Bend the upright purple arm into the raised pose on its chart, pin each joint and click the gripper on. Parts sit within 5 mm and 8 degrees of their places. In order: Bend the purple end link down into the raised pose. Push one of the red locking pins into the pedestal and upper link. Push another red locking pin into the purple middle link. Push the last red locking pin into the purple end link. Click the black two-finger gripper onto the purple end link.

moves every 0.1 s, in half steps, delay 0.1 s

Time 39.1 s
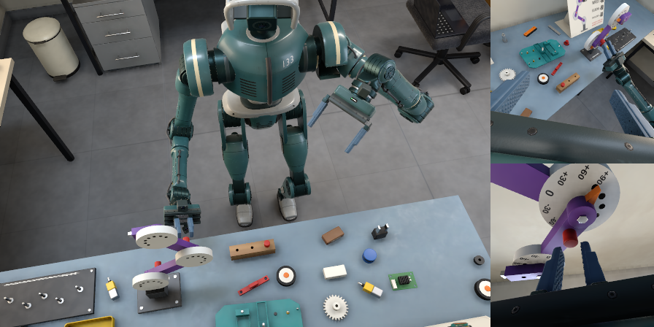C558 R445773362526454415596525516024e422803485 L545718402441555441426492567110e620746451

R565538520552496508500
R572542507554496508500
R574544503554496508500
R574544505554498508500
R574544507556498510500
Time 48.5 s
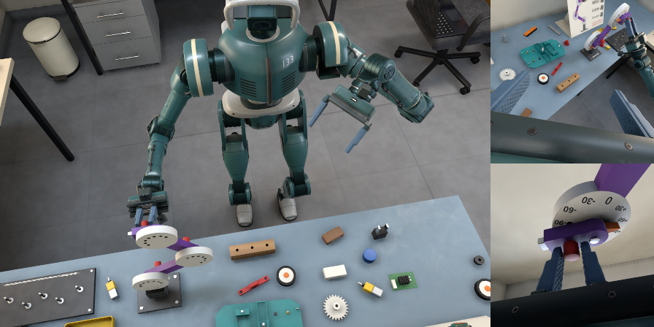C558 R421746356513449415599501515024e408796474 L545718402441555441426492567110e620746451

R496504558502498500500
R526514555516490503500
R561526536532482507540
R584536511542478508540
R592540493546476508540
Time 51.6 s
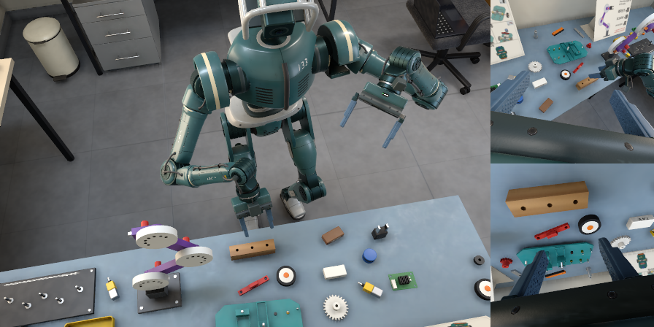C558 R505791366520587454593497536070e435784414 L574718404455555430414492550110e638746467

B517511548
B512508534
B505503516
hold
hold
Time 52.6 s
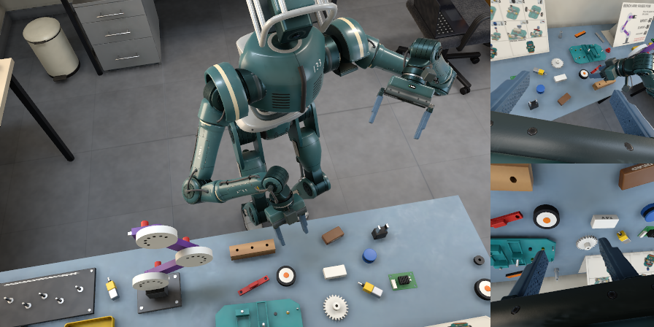C558 R524791362525587456589497545070e449784403 L588718407462555426409492541110e645746477

hold
E495500
E475502
E444505
E410509
E383511
E370512
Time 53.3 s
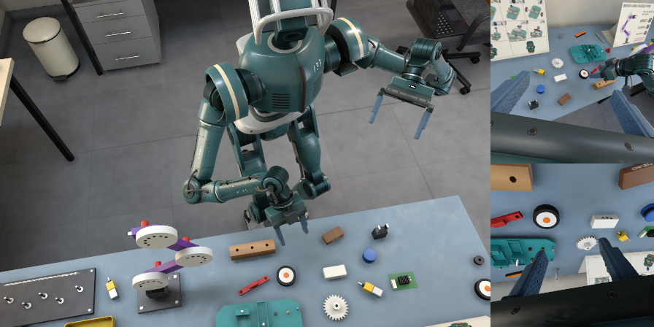C558 R524791362525587456589497545070e449784403 L588718407462555426409492541110e645746477

E372512
E390510
E422507
hold
hold
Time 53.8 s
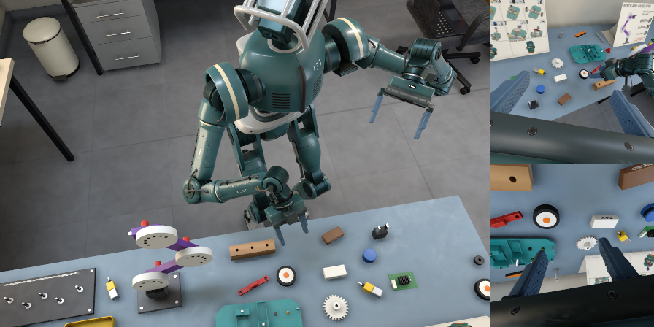C558 R524791362525587456589497545070e449784403 L588718407462555426409492541110e645746477

hold
hold
hold
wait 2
R532510507499500496500
R566518515499500491500
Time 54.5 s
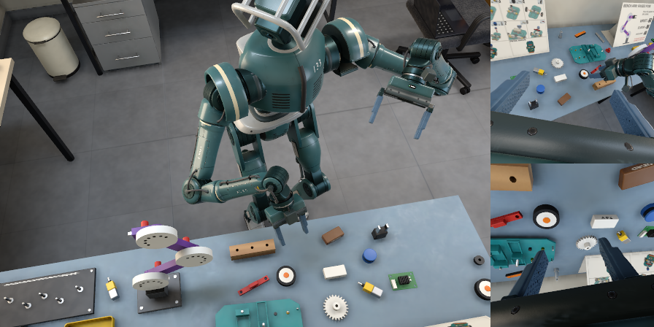C558 R524792362525586456589497545070e450785403 L588718407462555426409492541110e645746477

R592524524500502490500
R604524531502504492500
R612522537501506494500
R613518541501508497500
R611514542500510500500
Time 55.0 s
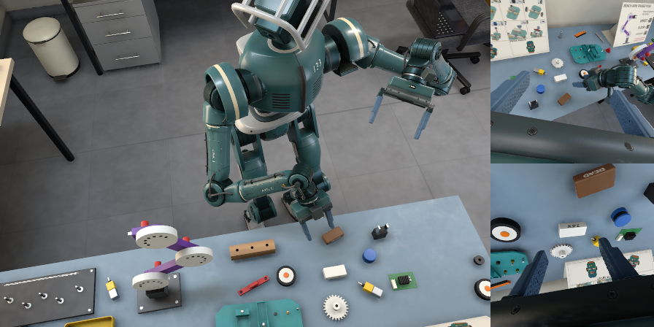C558 R551798370529585456590491542070e474790405 L588718407462555426409492541110e645746477

R608514545498510501500
R608516548498512501500
R604518550498514501500
R602520549498516504500e602476532
R598520547496518508500
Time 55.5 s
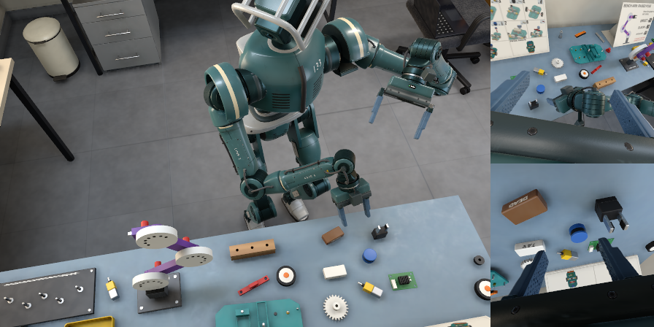C558 R580803383522585452595494531070e503787412 L588718407462555426409492541110e645746477

R579526531496516508500
R556532515495512506500
R526522502498506504500
R507508500
hold
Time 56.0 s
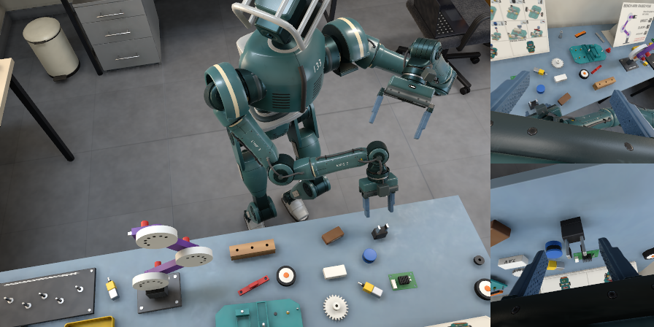C558 R596808389511584447598501521070e517781419 L588718407462555426409492541110e645746477

hold
R503520483500500500503
R507538468500500500496
R508548463
R508550463501498497493
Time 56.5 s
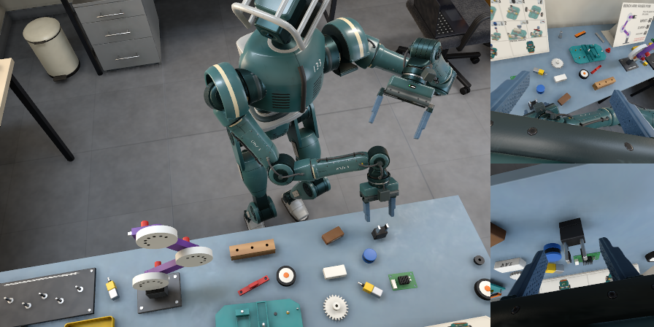C558 R597814384511584447598501521066e517781418 L588718407462555426409492541110e645746477

R508550466
R506548467500500500494
R506538474
R505526482
R502514492
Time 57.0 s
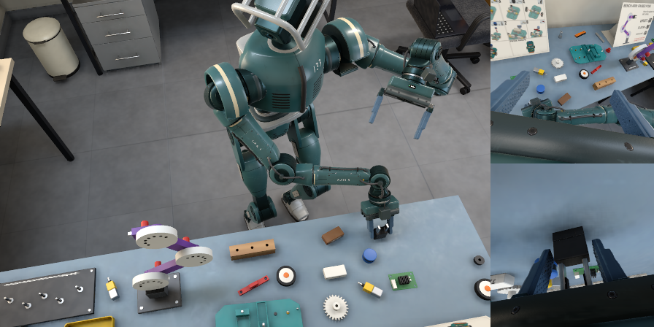C558 R598826376511584447598500521054e518780418 L588718407462555426409492541110e645746477

hold
hold
R500500500500500500460
R500500500500500500460
R500500500500500500460
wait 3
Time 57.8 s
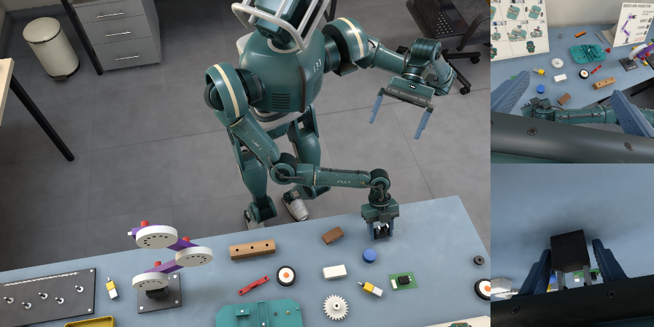C558 R598827376512584447598500522051e518780418 L588718407462555426409492541110e645746477

R500500500500500500460
R500500500500500500490
R500500500500500500490
R500500500500500500490
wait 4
R493468500501498497500
R482438498503498493500e469508473
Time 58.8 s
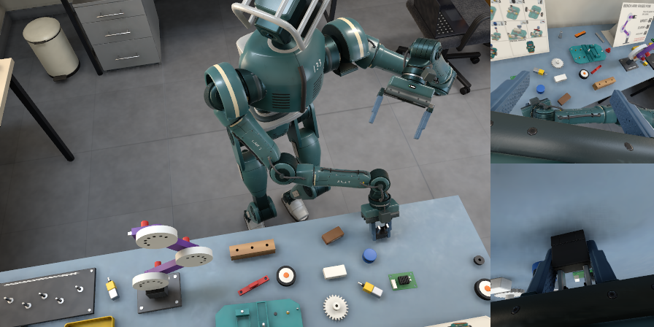C558 R598826376512584447598500522040e517781418 L588718407462555426409492541110e645746477

R451432492510496486500
R419442485518494480500
R398448482522494475500
R390452481524496474500
R385456481521496474500
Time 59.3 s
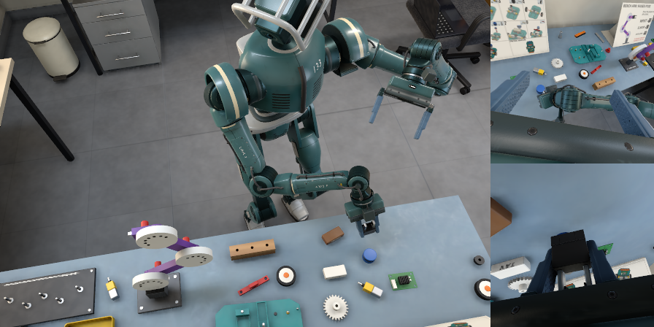C558 R580810373529587460595479524040e492790410 L588718407462555426409492541110e645746477

R387456483520496472500e383522495
R383458488518496473500
R382462491515496473500
R381466492512498472500
R381468496511500473500
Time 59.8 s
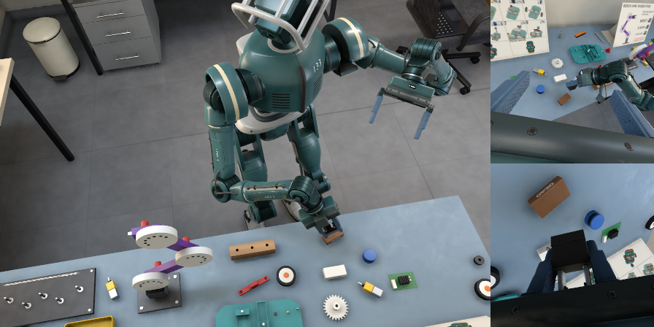C558 R549799369553581475585452522040e461795413 L588718407462555426409492541110e645746477

R379472500509500474500
R377476501507500476500
R377480504506502477500
R375484505504504478500e413492586
R376486507505504479500e434494588
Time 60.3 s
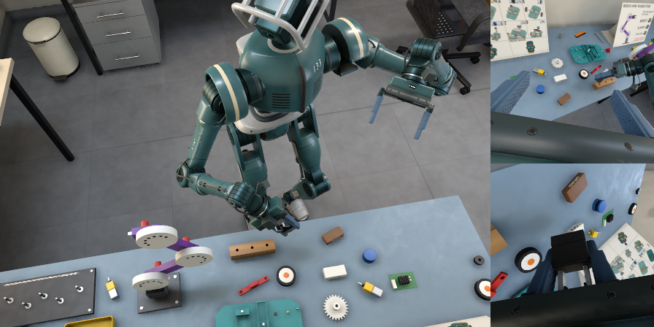C558 R516792369570568479571432517040e433794431 L588718407462555426409492541110e645746477

R375486505505506479500e451494584
R374484504505508479500e467494576
R373484502505508479500e478496564
R374480499505510479500e485494549
R376474495505510479500e488494532
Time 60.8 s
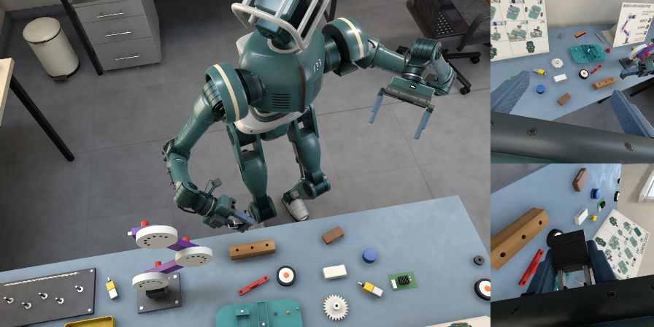C558 R482787371581554477558419510040e424792450 L588718407462555426409492541110e645746477

R375468491504512478500
R376464488502512474500
R378458484502512474500
R380454480502512474500
R381448475499512474500
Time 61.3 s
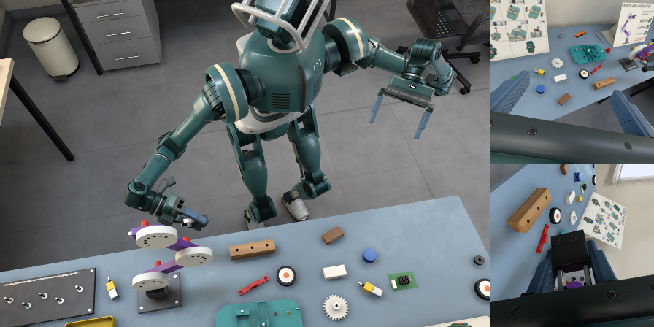C558 R449777368588537469539408503040e420788449 L588718407462555426409492541110e645746477

R382444469498512472500e466464465
R385440463500510471500e454446464
R387438456500510471500e456438453
R395436446498510472500e464434437
R403434440501508473500
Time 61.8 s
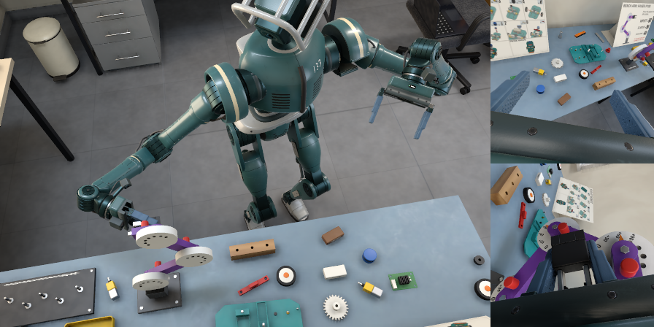C558 R418762359591513461515401501040e409774437 L588717407462555426409492541110e645746477

R426436442503504479500
R452442448503502483500
R476462468502500489500
hold
R496498498
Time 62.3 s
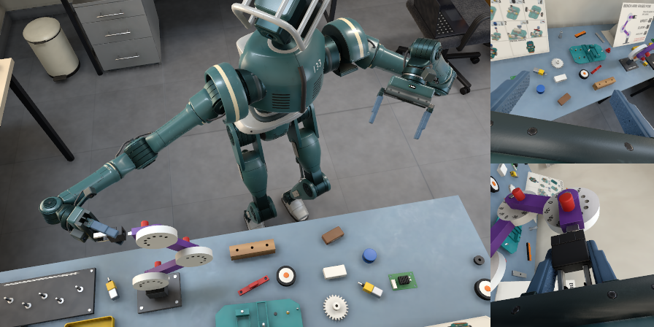C558 R404748347592500460499400500040e406758423 L588718407462555426409492541110e645746477

R499500498
hold
R503500498500502500500
R508500497
R509498496501502497500
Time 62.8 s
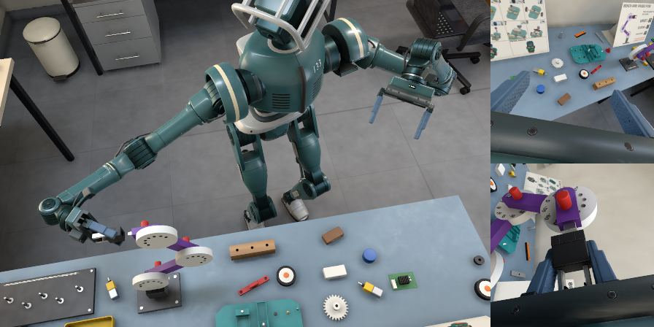C558 R405748347591500459499400500040e406759423 L588718407462555426409492541110e645746477

R509498496
R509498496
R509498496500502500500
R511498498
R512500499
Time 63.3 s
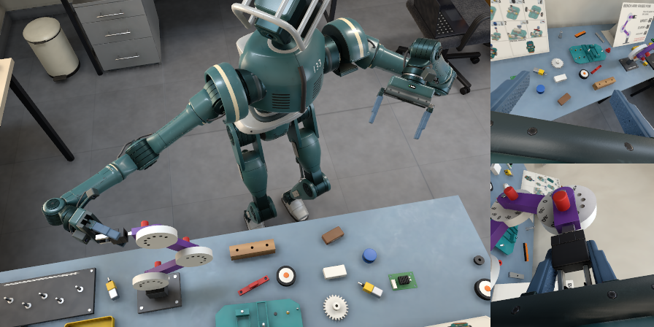C558 R407748345590499457498400499040e407762424 L588718407462555426409492541110e645746477

R512500499
R510500500
R511500502
R514500503
R513500501500500500500
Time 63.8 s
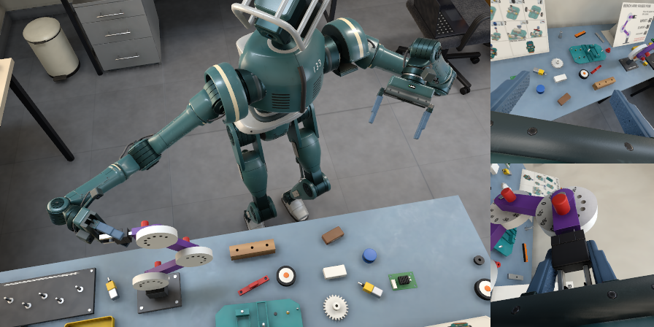C558 R410748346590498457498400500040e408765426 L588717407462555426409492541110e645746477

R511500502
R508500502
R513498501499500503500
R516498501499500506500
R517496503499500506500
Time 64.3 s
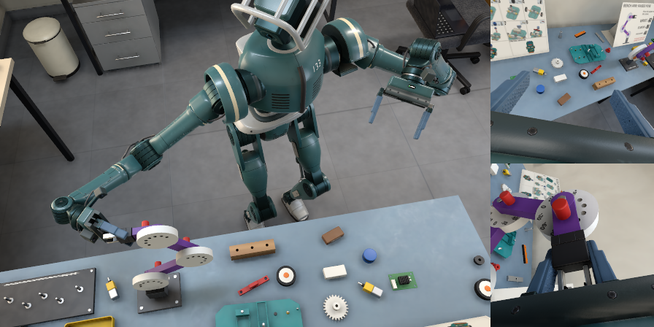C558 R412747346590499457499400500040e408767427 L588717407462555426409492541110e645746477

R514494503499500506500
R514492503500498507500
R516492501500498507500
R517494503497500507500
R516496501497500507500
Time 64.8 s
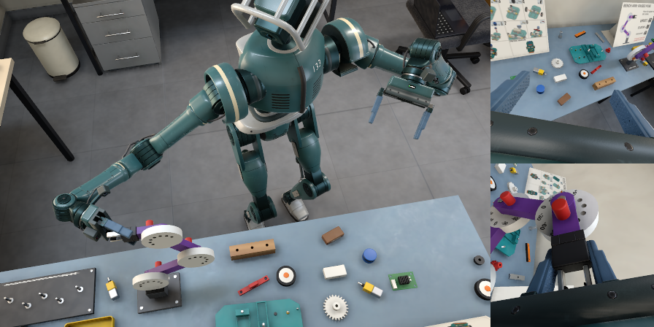C558 R415746346590505457505400500040e408767428 L588717407462555426409492541110e645746477

R517496503499498506500
R518498502501498504500
R521500503501500504500
R524502503
R524502503
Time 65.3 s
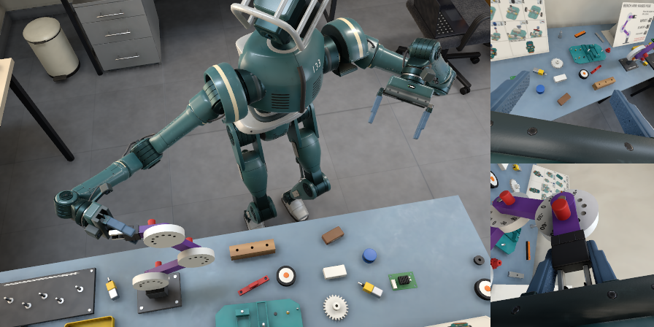C558 R416746347590507456509400501040e408768429 L588717407462556426409492541110e645746477

R529502504
R532502505
R506496501500500500500
R503498501501496502500
hold
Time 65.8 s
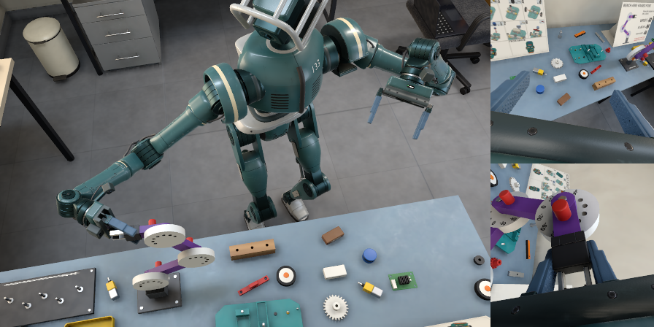C558 R417746347589507456509400501040e408768429 L588718407462556426409492541110e645746477

R507498500500498500500
hold
hold
R508500502501496502500
R510500500
R506498501502496499500
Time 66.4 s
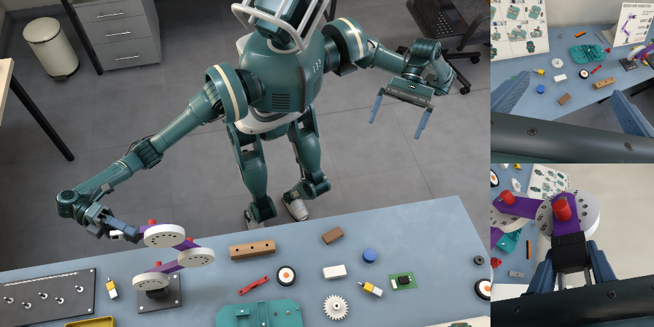C558 R417746347589508456509400502040e408768429 L588717407462555426409492541110e645746477

R497496499501496494500
R489496498502498489500
R481496496503498486500
R478496496503498483500
R475494495503500483500
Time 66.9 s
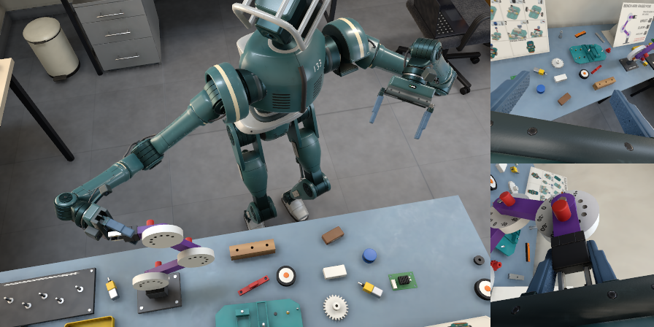C558 R415747346590503457503400500040e408767427 L589718407462555426409492541110e645746477

R478494496503500486500
R483494497500500490500
hold
R492492498501500494500
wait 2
R497494499501500497500
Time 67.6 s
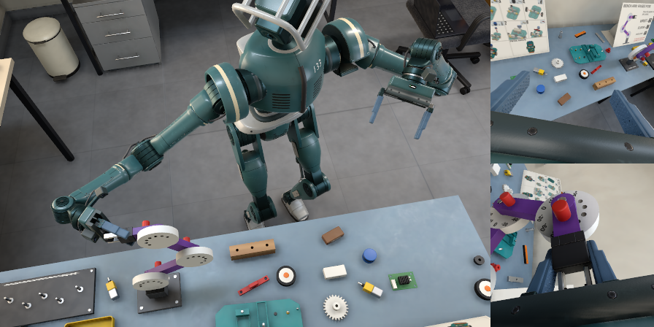C558 R413747346590499457499400500040e408767426 L588718407462555426409492541110e645746477

R502498499501500502525
R504498499
R504500499501500502500
hold
R496502505
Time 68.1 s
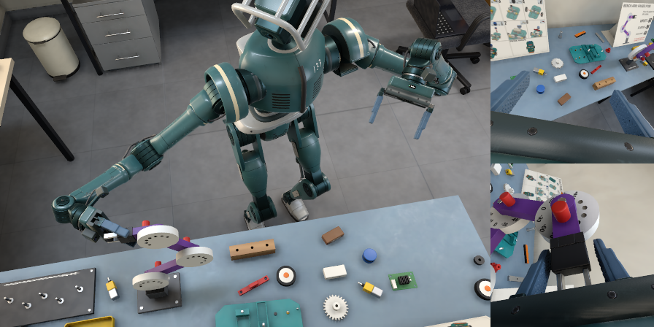C558 R413747346590501457500400499065e408767426 L588718407462555426409492541110e645746477

R480500521
R465500541
R454502560
R449502574e482496544
R452502582e478494554
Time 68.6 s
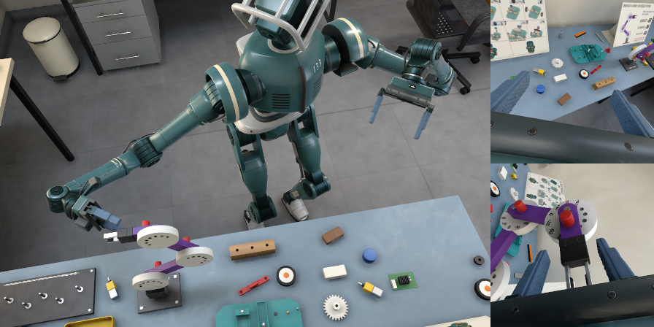C558 R404747358590501457500400499065e406767433 L588718407462555426409492541110e645746477

R458500584e482496556
R471500571e486498551
R480500552e492498537
R490500528
hold
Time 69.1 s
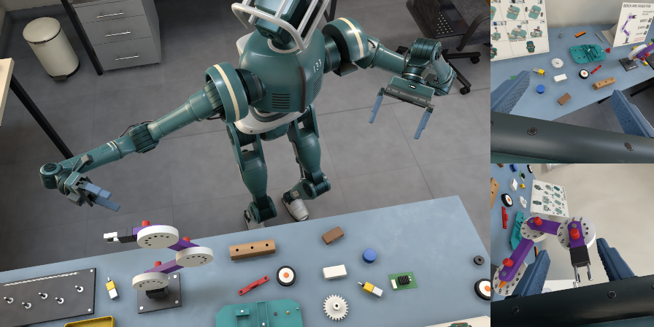C558 R396747374590501457500400499065e403767444 L588717407462555426409492541110e645746477

hold
R500500500
hold
hold
hold
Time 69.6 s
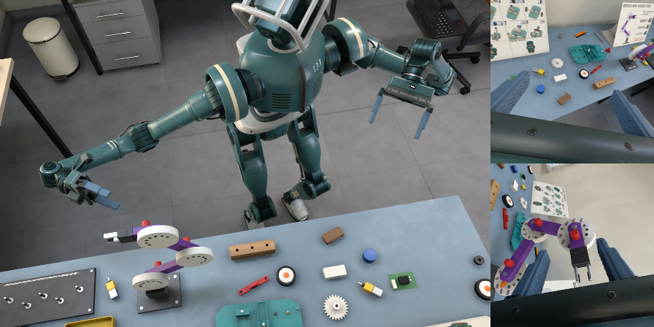C558 R396747375590500457500400499065e403767444 L588718407462555426409492541110e645746477

hold
hold
hold
hold
hold
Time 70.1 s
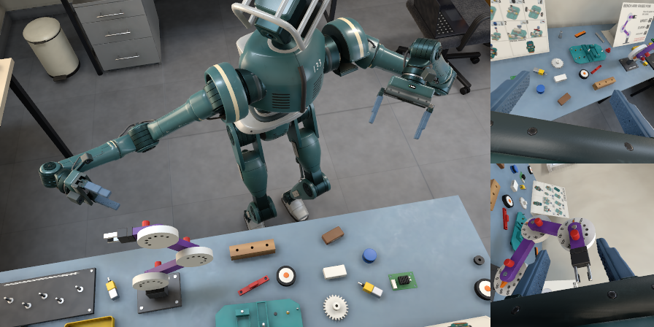C558 R396747375590500457500400499065e403767444 L588718407462555426409492541110e645746477

done
